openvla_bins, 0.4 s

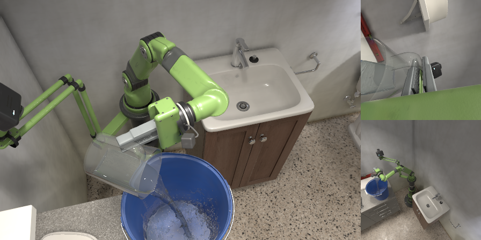R -130 54 623, -88 41 -24, -8 -63 -77, 9. Camera 1906, -1 -60 -80

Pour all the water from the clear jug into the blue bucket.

152 134 113 143 95 145 0
